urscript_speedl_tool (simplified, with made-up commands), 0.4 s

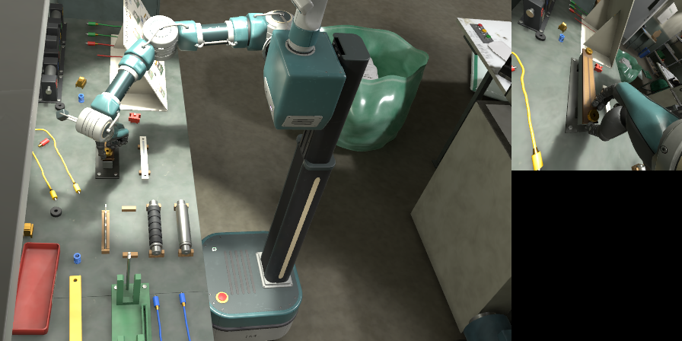R -200 1292 1248, 0 100 1, 30 -1 96, 33, tips 14 23 124, 23 71 125, 7 71 125, -10 40 66, -21 39 59. Base. Camera 1389, 13 72 69, 98 -18 0

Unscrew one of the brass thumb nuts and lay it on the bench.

speedl(in_tool([0.000, 0.001, 0.001, 0.01, 0.00, 2.08]), a=5)
rq_move(169)
set_thumb([0.000, 0.000, 0.000])
set_index([0.000, 0.000, 0.000])
set_middle([0.000, 0.000, 0.000])
set_ring([0.000, 0.000, 0.000])
set_little([0.000, 0.000, 0.000])
set_base([0.000, 0.000, 0.000])
